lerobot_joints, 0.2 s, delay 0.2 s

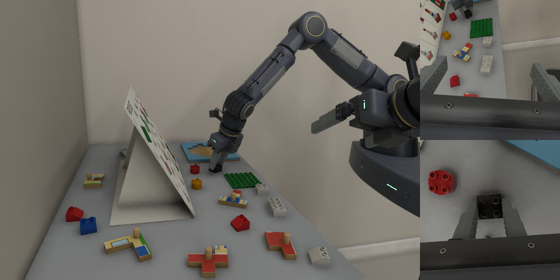R joints -11 59 -6 80 -51 43 92, 608 -185 26, 24 -27 -93, -74 -67 0, 31. L joints 22 14 -4 112 44 66 37, 409 204 238, 21 -82 -53, -97 -9 -24, 110. Torso joints 520. Base. Camera 697 706 367, -7 -96 -28, -100 6 4
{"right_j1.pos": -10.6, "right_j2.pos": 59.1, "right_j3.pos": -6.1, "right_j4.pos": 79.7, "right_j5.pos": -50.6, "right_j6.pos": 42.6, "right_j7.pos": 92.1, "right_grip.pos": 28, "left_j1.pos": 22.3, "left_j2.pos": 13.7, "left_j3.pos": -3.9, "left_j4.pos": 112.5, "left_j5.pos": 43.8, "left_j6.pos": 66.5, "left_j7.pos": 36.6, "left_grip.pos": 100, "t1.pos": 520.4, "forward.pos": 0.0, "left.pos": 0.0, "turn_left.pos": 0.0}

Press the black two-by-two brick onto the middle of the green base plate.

{"right_j1.pos": -11.1, "right_j2.pos": 52.5, "right_j3.pos": -3.7, "right_j4.pos": 82.8, "right_j5.pos": -50.0, "right_j6.pos": 44.7, "right_j7.pos": 84.8, "right_grip.pos": 0, "left_j1.pos": 22.3, "left_j2.pos": 13.7, "left_j3.pos": -3.9, "left_j4.pos": 112.5, "left_j5.pos": 43.8, "left_j6.pos": 66.5, "left_j7.pos": 36.6, "left_grip.pos": 100, "t1.pos": 520.4, "forward.pos": 0.0, "left.pos": 0.0, "turn_left.pos": 0.0}
